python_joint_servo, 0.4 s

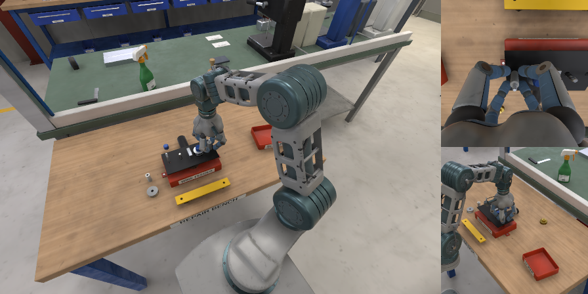R joints 76 -88 19 101 0 60 -28, 476 -84 97, 0 0 -100, 77 64 0, 28, tips 0 -24 157, 24 0 158, 0 24 158, -24 0 158. Torso joints 560. Base. Camera 8 126 688, 56 -31 -76, -48 -88 0
arm.servo_j([1.335, -1.539, 0.325, 1.760, 0.003, 1.055, -0.495])
arm.gripper.move(0.028)
arm.move_thumb(0.000, -0.024, 0.157)
arm.move_index(0.024, 0.000, 0.158)
arm.move_middle(0.000, 0.024, 0.158)
arm.move_ring(-0.024, 0.000, 0.158)
torso.move(0.560)
base.move(0.000, 0.000, 0.000)

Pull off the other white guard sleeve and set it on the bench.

arm.gripper.move(0.012)
arm.move_thumb(0.000, -0.015, 0.157)
arm.move_index(0.015, 0.000, 0.158)
arm.move_middle(0.000, 0.015, 0.158)
arm.move_ring(-0.015, 0.000, 0.158)
